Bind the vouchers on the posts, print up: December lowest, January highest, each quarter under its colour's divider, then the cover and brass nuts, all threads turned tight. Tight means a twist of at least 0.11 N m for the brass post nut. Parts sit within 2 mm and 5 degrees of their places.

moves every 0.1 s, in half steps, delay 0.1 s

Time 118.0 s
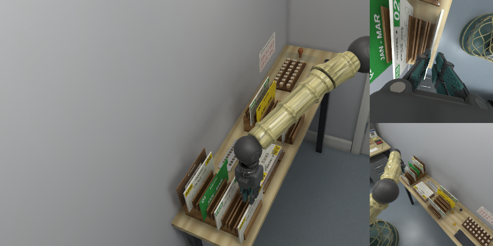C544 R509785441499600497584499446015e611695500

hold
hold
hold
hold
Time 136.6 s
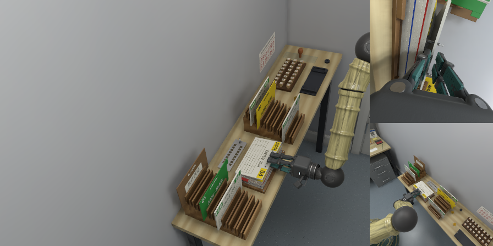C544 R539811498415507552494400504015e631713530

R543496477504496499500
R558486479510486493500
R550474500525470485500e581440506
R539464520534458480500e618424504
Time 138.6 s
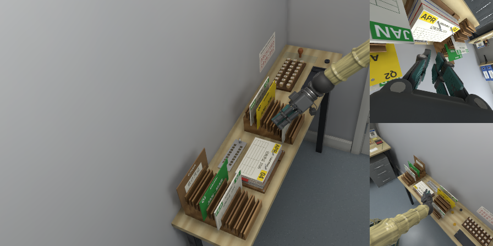C544 R549784527422553467503450413015e675671510

R489464557541450476500
R487464564544446473500e394494437
R488466566544446473500e403508453
R488466568542446473500e410516463
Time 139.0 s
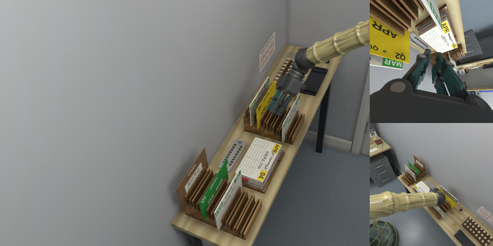C544 R547777539446575462528474408015e652665494

R490468565543446475500e408520462
R488474566543446475500e385528440
R488478566542446473500e361544422
R488492566542448473500e361558422
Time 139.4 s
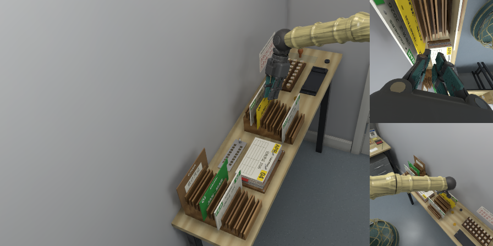C544 R546770554476593474560493421015e631670484

R489510562541450476500e376566430
R492524546530462483500e403560447
R495532524516478491500e434546465
R496526509507490496500e463528480
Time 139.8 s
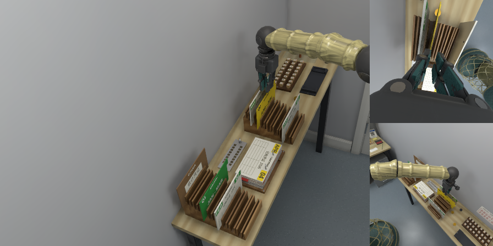C544 R543770567498600497583500445015e606682469

hold
hold
R502500499
hold
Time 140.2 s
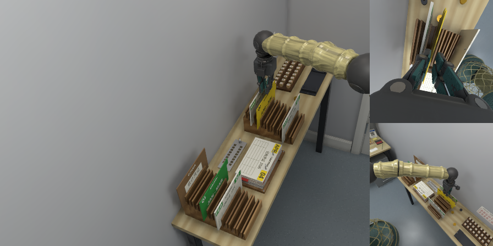C544 R543773568500600500586500449015e601686467

hold
hold
hold
hold
R499512498
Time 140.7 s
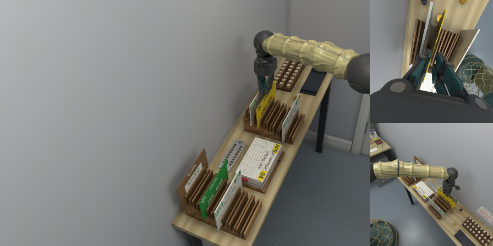C544 R543774568500600500586500449015e601686467

R499524496
R499536496
R499540498
R500532500
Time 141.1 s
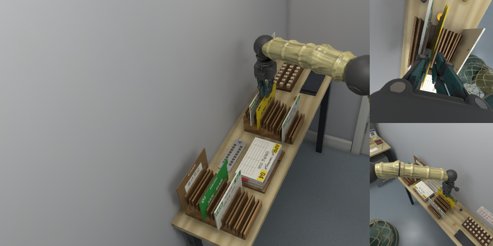C544 R543779568500600500586500449015e600687467

R500520500
hold
R500502500502500501485
hold
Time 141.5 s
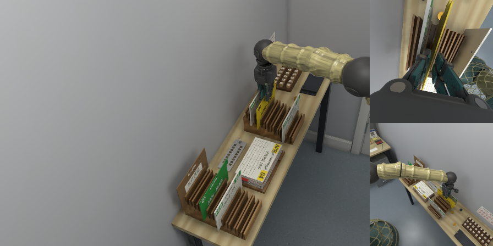C544 R543783568500600500586500449015e599689467

R501498498500500500500
hold
R500494500
R500476500
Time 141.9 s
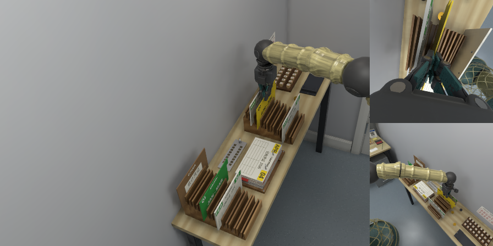C544 R543783568500600500586500449002e599689467

R499452498e514484498
R499418490495506504500e527472499
R498396480486516508500e536464502
R498408463471532517500
